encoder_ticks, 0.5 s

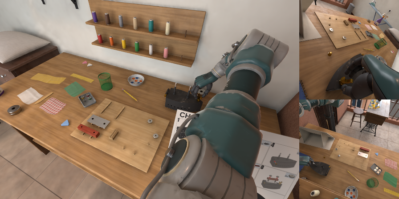R joints 26 103 -100 48 13 76 50, 145 -707 120, -1 0 -100, 82 58 -1, 25, tips 15 27 124, 23 67 125, 6 67 125, -10 40 66, -22 39 59. Torso joints 734. Base. Head -60 45. Camera 91 -78 659, 36 -61 -71, -86 -51 0
2344,3218,912,2592,2200,2918,2615,25,15,27,124,23,67,125,6,67,125,-10,40,66,-22,39,59,734,0,0,2048,1370,2556

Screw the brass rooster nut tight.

2345,3203,896,2581,2213,2914,2605,25,14,26,125,23,67,125,6,68,125,-10,40,66,-21,39,59,734,0,0,2048,1371,2556
